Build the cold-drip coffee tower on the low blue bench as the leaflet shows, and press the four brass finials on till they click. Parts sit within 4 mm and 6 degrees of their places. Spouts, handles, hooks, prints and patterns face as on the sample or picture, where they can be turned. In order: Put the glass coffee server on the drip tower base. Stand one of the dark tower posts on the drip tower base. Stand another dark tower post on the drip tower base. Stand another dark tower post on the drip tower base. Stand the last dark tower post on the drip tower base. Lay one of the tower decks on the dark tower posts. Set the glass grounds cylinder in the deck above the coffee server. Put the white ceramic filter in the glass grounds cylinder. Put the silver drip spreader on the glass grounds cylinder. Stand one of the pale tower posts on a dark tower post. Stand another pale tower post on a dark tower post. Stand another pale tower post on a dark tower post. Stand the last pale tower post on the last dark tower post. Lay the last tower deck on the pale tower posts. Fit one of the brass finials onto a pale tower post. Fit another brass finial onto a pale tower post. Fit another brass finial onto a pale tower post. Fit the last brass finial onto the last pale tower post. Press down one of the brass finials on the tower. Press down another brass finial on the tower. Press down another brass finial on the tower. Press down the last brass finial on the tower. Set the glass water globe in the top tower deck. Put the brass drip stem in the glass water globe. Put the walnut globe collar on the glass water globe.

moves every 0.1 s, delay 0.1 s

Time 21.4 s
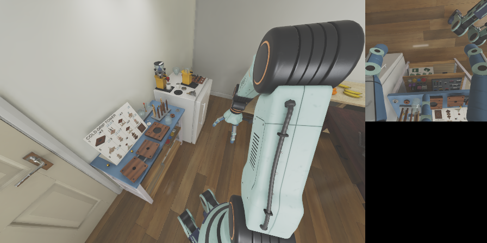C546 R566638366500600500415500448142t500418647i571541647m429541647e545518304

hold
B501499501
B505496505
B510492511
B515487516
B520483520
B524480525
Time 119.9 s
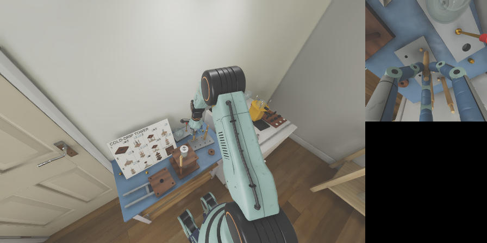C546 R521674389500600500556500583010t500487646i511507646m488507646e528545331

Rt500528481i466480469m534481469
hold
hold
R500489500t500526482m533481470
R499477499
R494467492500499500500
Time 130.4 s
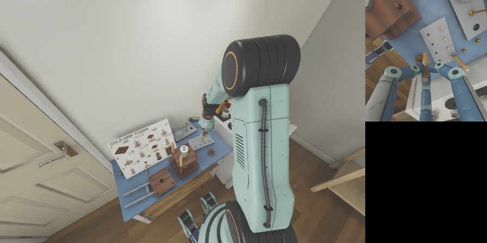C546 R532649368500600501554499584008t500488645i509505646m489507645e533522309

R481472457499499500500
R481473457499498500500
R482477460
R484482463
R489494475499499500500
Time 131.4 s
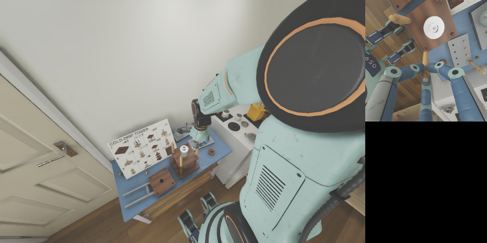C546 R519634337500600500550500587008t500488645i509505646m488507645e534509278

R500501501
R499509500
R499517500
R499517500
R500513500
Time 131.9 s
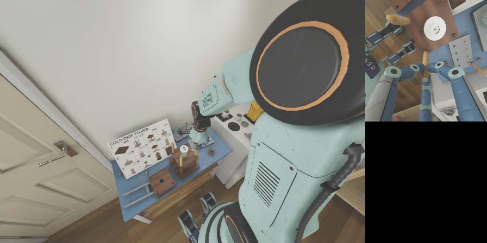C546 R518638338500600500550500587008t500488645i509505646m488507645e533510282

R500511500
R500511500
R499513500t500521487i473486479m526485480
R500516500t500523485i470484476m529483477
R500512500t500526483i467482472m531481473
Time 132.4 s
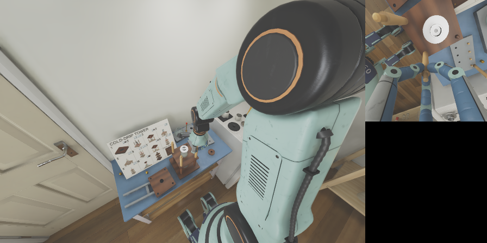C546 R518644338500600500550500587008t500488645i509505645m488507645e531512287

Rt500526482i467480469m533481472
hold
hold
R500506500t500514492i481489487m518489488
R500501500t500500501i499500500m501500500
R500501500t500498500i501501500m499501500
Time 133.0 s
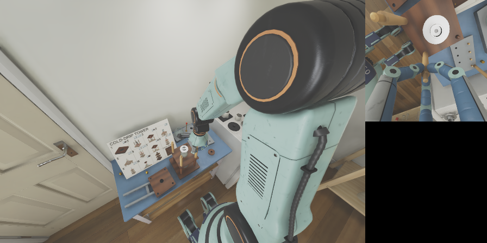C546 R518644338500600500550500587008t500487645i509505645m488506645e531512287

Rt500497500i503502500m497502500
Rt500494500i507504500m495503500
Rt500492501i509505501m494504501
Rt500495501i507504501m496503501
Ri503502501m498501501
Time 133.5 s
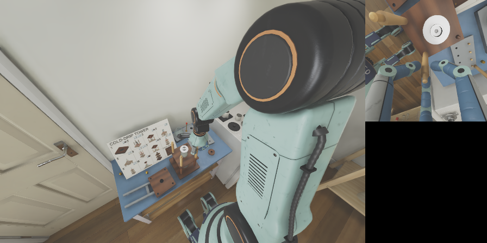C546 R518644337500600500550500587025t500479646i517510646m482510645e531512287

R500493500
R500481500
R500472501
R501467503
R505473511500499500500
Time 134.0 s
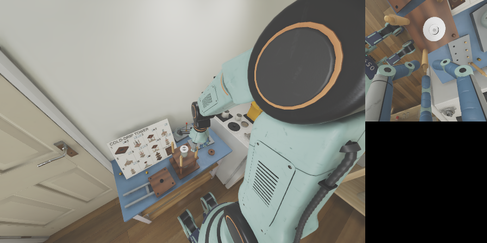C546 R518635338499600500550500587028t500478646i519511647m481511646e533510281

R511484523
R515498534499498499500
R517509541
R518516543500498500500
R519519543
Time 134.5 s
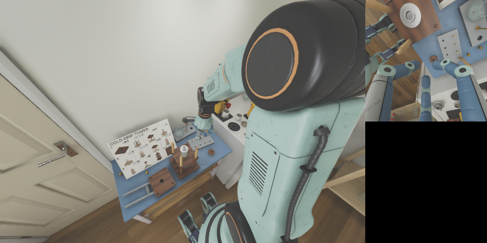C546 R525632354500600499548501588028t500478646i519511647m481511646e533511287

R520521543501498500500
R519522542
R518523542501498500500
R518523542501498500500
R518524542501498499500
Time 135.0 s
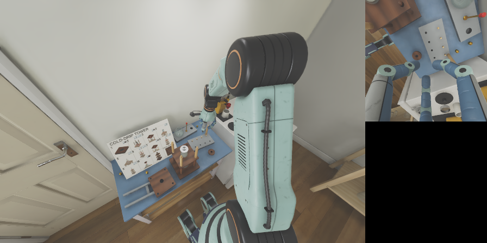C546 R536644377499600499544502590028t500478646i519511647m481511646e535522309

R518524540501498499500
R518525539501498500500
R516526538
R513525531501499500500
R509523522501498500500
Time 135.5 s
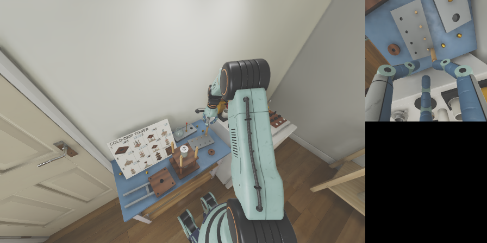C546 R545657398499600499542501591028t500478646i519511647m481511646e540539329

R505515512
R502506504
hold
R500500500
hold
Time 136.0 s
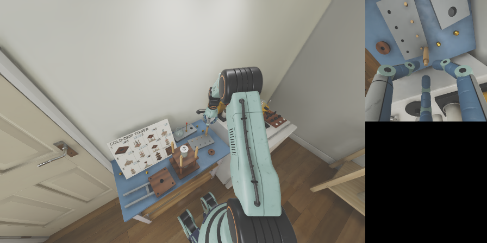C546 R547663403499600500540501591028t500478646i519511647m481511646e541547334

R500504500
R499512499501500499500
R499518499
R500519499
R500517499
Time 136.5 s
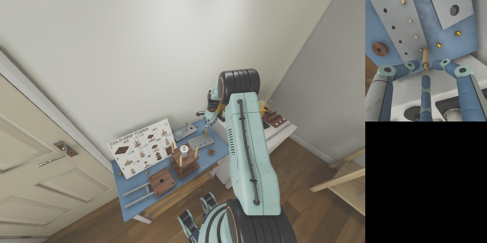C546 R547668402500600500540500591028t500478646i519511647m481511646e541549335

R500514500
R500510500
hold
hold
R500500500
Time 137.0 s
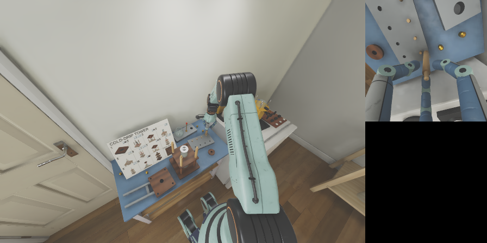C546 R547674402500600500540500591028t500478646i519511647m481511646e541552338

hold
Rt500504500i496498500m504498500
hold
Rt500504500i496497500
Rt500504500i496497500m504498500
Rt500504500i496497500
Rt500504501i495498500m504498501
